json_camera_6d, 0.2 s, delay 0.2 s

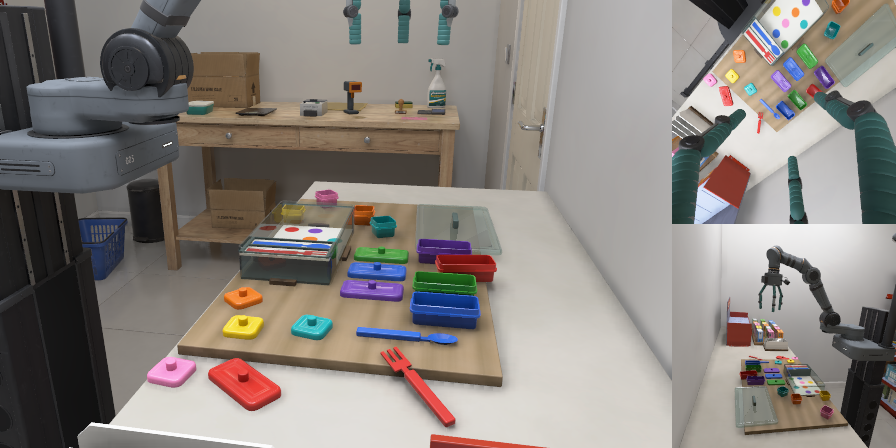R 86 -246 750, 0 95 33, 17 -32 93, 115. Base. Camera 409, 0 -95 -33
{"arm": {"position": [0.086, -0.246, 0.750], "rotation": [-0.985, -0.059, 0.159, 0.170, -0.320, 0.932], "gripper": 0.115}, "base": [0.000, 0.000, 0.000]}

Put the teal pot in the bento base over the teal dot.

{"arm": {"position": [0.090, -0.200, 0.835], "rotation": [-0.992, -0.042, 0.122, 0.129, -0.321, 0.938], "gripper": 0.057}, "base": [0.000, 0.000, 0.000]}
